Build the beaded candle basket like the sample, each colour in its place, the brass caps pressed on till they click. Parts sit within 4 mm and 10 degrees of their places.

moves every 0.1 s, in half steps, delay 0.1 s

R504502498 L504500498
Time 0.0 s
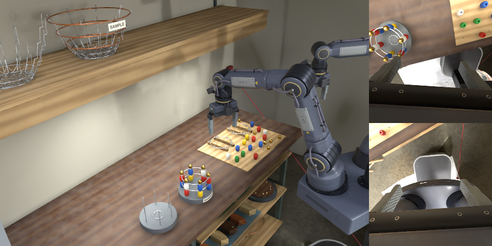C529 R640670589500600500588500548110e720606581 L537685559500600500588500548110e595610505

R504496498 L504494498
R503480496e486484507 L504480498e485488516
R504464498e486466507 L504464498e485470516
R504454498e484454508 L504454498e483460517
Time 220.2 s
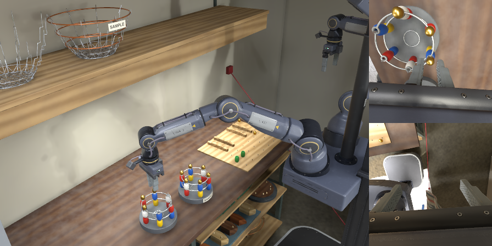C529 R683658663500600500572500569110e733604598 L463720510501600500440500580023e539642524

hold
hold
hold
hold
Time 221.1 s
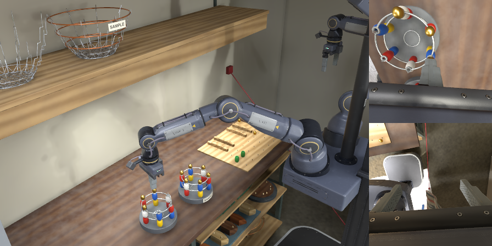C529 R683658663500600500572500569110e733604598 L463721510501600500440500580000e539642524

L504520499
L506526499
L506532499
L506534499
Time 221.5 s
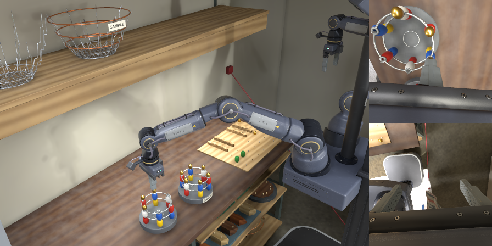C529 R684659663500600500572500569110e733604598 L463721510499600500440500580000e539642524

L506534499
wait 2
L506516499500500498530
L509496503
L530474521e516470530
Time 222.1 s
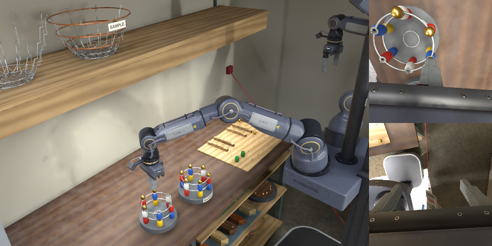C529 R684659663500600500572500569110e733604598 L463721510500600500440500580000e539642524

L558456542e534434545
L580464559e547422548
L589486567e553428547
L590502569500500500500e549442544
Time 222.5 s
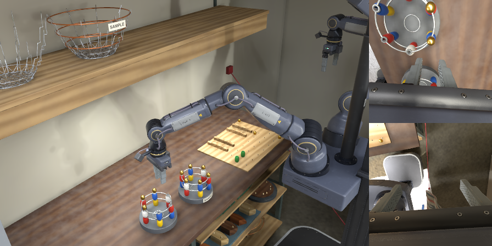C529 R684658663500600500573500569110e733604598 L475715520500600500440500580030e550625532

L590504571e550450540
L592504569e547458534
L592504569e546464532
L592502569e544468531
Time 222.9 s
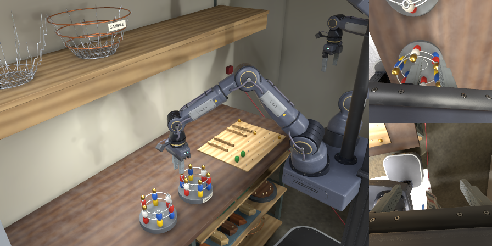C529 R684658663500600500572500569110e733604598 L493715535500600500440500580030e563612537

L590504569e542474531
L590504569
L590504569
L590504569
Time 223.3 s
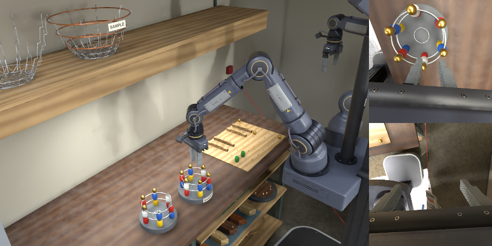C529 R684658663500600500572500569110e733604598 L511716549500600500440500580030e574605540

L590508569
L590510569
L590512569
L587514567
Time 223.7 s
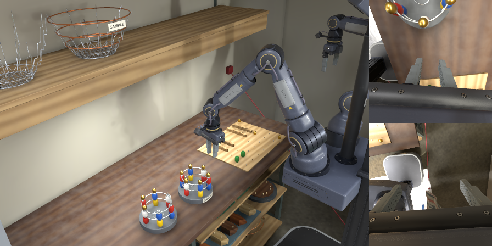C529 R684658663500600500572500569110e733604598 L530717564500600500440500580030e583601544

L590516569
L587514567
L587514567
L590514569
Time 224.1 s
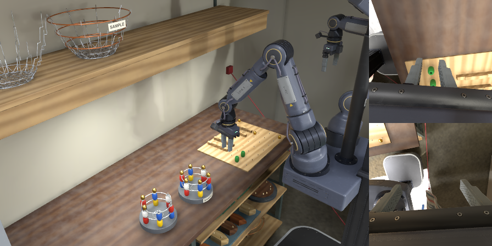C529 R684658663500600500572500569110e733604598 L548720579500600500440500580030e592600551

L592514569
L590514569
L587514567
L590516569
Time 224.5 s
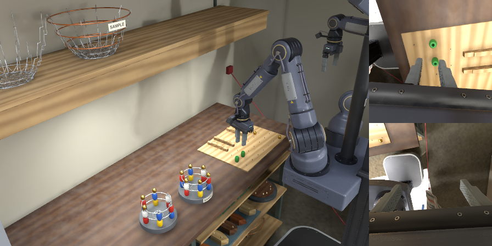C529 R684658663500600500572500569110e733604598 L566723593500600499440500580030e602601560

L590514569
L587514567
L587514567
L587516567
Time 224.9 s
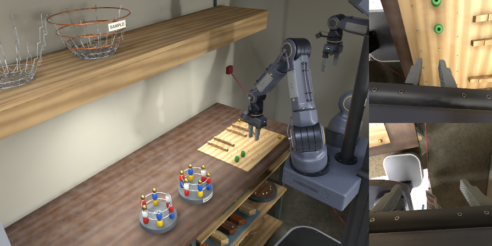C529 R684659663500600500572500569110e733604598 L586726610500600499440500580030e614604569

L590514569
L587514568
L588514569
L585516566
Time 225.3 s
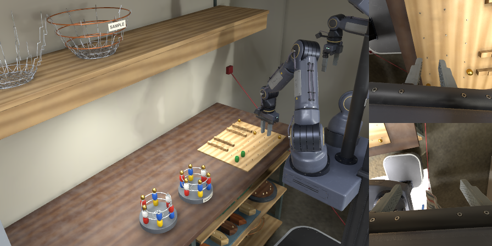C529 R684659663500600500572500569110e733604598 L602729623500600499440500580030e627610576

L583518564
L575524556
L557526545
L535526526
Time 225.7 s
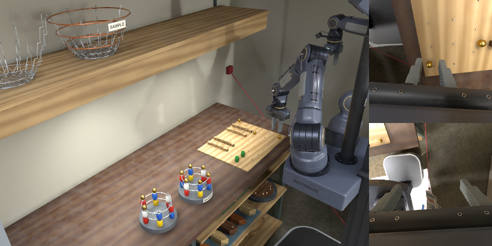C529 R684659663500600500572500569110e733604598 L619733636500600499440500580030e636618582

L518522511
L506514501
hold
hold
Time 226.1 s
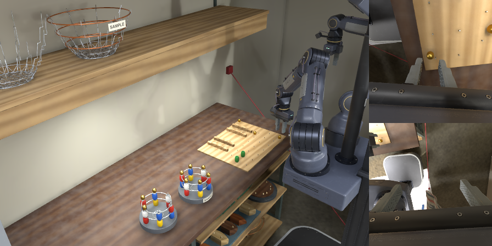C529 R684659663500600500572500569110e733604598 L622736639500600500440500580030e637621584

L499522496
L501542496
L501548496
L502534498
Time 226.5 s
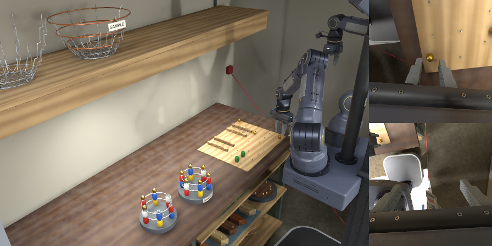C529 R684659663500600500572500569110e733604598 L622742639500600500440500580030e637624587

L500520498
hold
hold
L501500496502500500470
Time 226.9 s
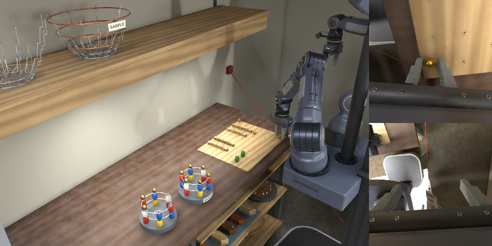C529 R684659663500600500572500569110e733604598 L622745639500600500440500580030e637626589

hold
hold
hold
hold
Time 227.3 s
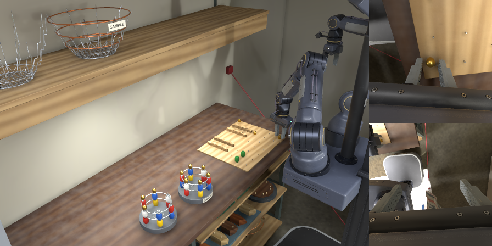C529 R684659663500600500572500569110e733604598 L622745639500600500440500580017e637625588

hold
hold
hold
L500482498
L497460494
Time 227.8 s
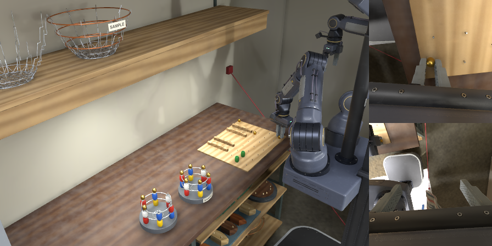C529 R684659663500600500572500569110e733604598 L622744639500600500440500580015e637625588

L487432484
L472416470
L448428450
L429454432
